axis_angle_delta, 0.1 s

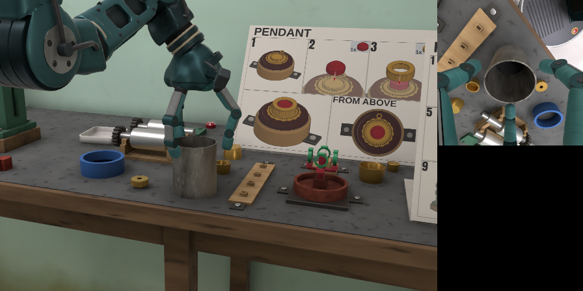R 377 -9 91, -1 0 -100, -55 83 1, 93, tips 0 -54 153, 47 27 153, -47 27 153. Base. Camera -237 -468 317, 80 53 -29, 56 -83 1

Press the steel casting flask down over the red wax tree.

position: 0.0 0.0 -1.3; rotation: 0.05 -0.99 0.14 0.2; gripper: 9.3; thumb: 0.0 0.0 0.0; index: 0.0 0.0 0.0; middle: 0.0 0.0 0.0
base: 0.0 0.0 0.0
